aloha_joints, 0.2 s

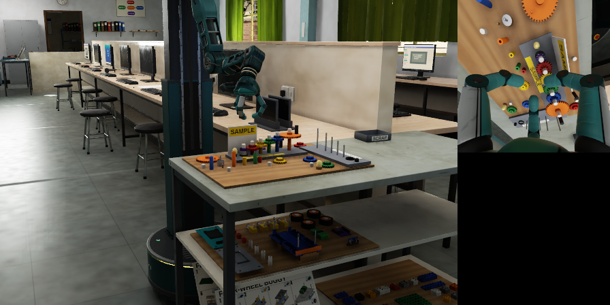R joints -10 13 93 -34 -85 -122, 494 13 946, -1 0 -100, -63 78 1, 37, tips 0 -27 137, 23 13 136, -23 13 136. Torso joints 834. Base. Camera 2047 -802 1241, -88 42 -24, 43 90 0
[-0.182, 0.225, 1.616, -0.599, -1.481, -2.125, 0.25, 0.000, -0.027, 0.137, 0.023, 0.013, 0.136, -0.023, 0.013, 0.136, 0.834, 0.000, 0.000, 0.000]

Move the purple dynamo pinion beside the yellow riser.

[-0.184, 0.226, 1.611, -0.601, -1.478, -2.120, 0.25, 0.000, -0.027, 0.137, 0.024, 0.013, 0.136, -0.023, 0.014, 0.136, 0.834, 0.000, 0.000, 0.001]
